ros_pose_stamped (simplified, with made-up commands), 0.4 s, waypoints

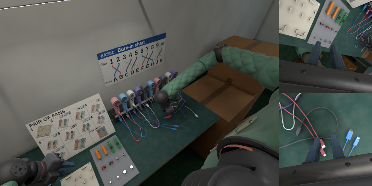R 539 -155 79, -13 -45 -88, -96 29 -1, 25. L 486 514 255, 14 -48 -87, 24 -83 50, 24. Base. Camera 122 372 842, 64 -40 -66, -57 -82 -5
right_pose: {position: {x: 0.5391, y: -0.1550, z: 0.0795}, orientation: {x: 0.577, y: -0.780, z: 0.148, w: 0.193}}
right_gripper: {position: 0.0250}
left_pose: {position: {x: 0.4859, y: 0.5140, z: 0.2546}, orientation: {x: 0.956, y: 0.138, z: 0.037, w: 0.257}}
left_gripper: {position: 0.0240}
base: {forward: 0.0000, left: 0.0000, turn_left: 0.000}

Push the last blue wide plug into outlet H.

right_pose: {position: {x: 0.4913, y: -0.1373, z: 0.0739}, orientation: {x: 0.376, y: -0.895, z: 0.092, w: 0.223}}
left_pose: {position: {x: 0.4859, y: 0.5135, z: 0.2550}, orientation: {x: 0.956, y: 0.137, z: 0.038, w: 0.257}}
